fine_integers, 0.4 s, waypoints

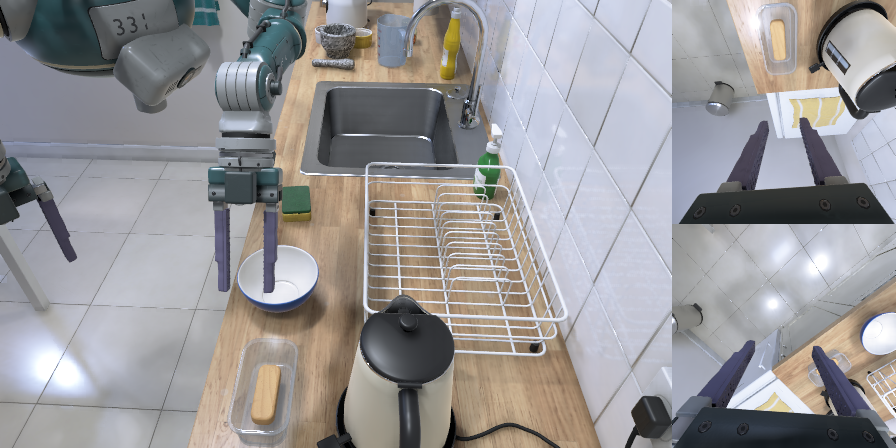R 310 -276 298, 0 0 -100, 0 100 0, 80. L 498 -87 289, 39 -38 -84, 70 72 0, 43. Camera 881 -283 742, -56 50 -66, 67 74 0
30952,-27565,29771,9,-31413,10,8000,49785,-8670,28924,9787,24011,-2903,4300

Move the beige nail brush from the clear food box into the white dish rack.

31018,-27555,19934,11,-31417,-1,8000,49789,-8723,19103,9784,24006,-2909,4300
